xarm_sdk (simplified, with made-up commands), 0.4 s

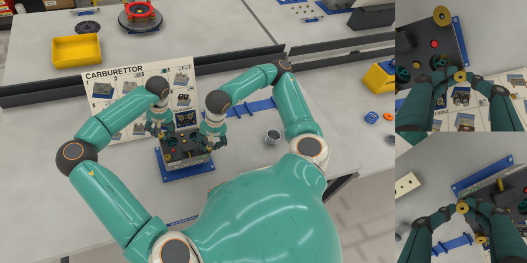R 339 -106 132, 0 0 -100, 69 72 0, 14, tips 0 -16 145, 12 15 146, -12 15 146. L 483 9 132, 0 1 -100, 61 79 1, 13, tips 0 16 145, 12 -14 146, -12 -13 147. Base. Camera -35 287 932, 45 -40 -80, -60 -80 6
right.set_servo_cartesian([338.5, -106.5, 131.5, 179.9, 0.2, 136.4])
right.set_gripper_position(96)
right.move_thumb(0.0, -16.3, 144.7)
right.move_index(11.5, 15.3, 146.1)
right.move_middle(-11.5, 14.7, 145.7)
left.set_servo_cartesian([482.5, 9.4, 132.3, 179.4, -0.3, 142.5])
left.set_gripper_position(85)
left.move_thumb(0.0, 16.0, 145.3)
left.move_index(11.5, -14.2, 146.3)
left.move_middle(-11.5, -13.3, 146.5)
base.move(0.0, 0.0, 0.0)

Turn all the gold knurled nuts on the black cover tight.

right.set_servo_cartesian([337.2, -105.2, 131.4, 179.4, 0.0, 85.3])
right.set_gripper_position(0)
right.move_thumb(0.0, -4.3, 139.7)
right.move_index(11.5, 4.9, 142.7)
right.move_middle(-11.5, 5.2, 142.7)
left.set_servo_cartesian([483.6, 6.9, 132.2, 179.8, -0.4, 90.9])
left.set_gripper_position(0)
left.move_thumb(0.0, 0.5, 138.7)
left.move_index(11.5, -2.8, 142.2)
left.move_middle(-11.5, -2.0, 141.9)
base.move(0.1, 0.0, 0.0)
